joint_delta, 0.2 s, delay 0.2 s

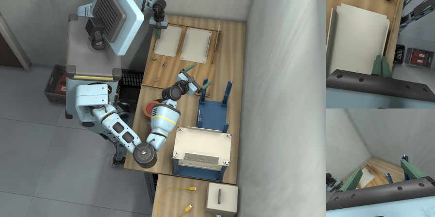R joints 101 58 -80 127 -141 36 64, 526 -116 340, 75 61 -26, 60 -79 -14, 110. L joints 29 75 -28 109 -88 79 -85, 344 397 27, -10 -33 -94, -96 29 0, 3. Torso joints 484. Base. Camera 298 -1035 1778, 2 46 -89, 100 -8 -2

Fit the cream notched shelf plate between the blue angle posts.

R501500500500500500500500 L503501502503502501502497 B500500500
